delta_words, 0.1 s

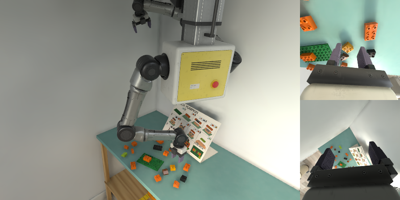R -50 141 1421, 12 85 51, 91 -30 28, 94. L 194 872 937, 0 100 0, 66 0 -75, 46. Base. Camera 947, 1 44 90, 100 -2 0

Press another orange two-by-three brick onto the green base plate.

R right 0 L right 52 down 2 near 13 ccw 16 B500500500
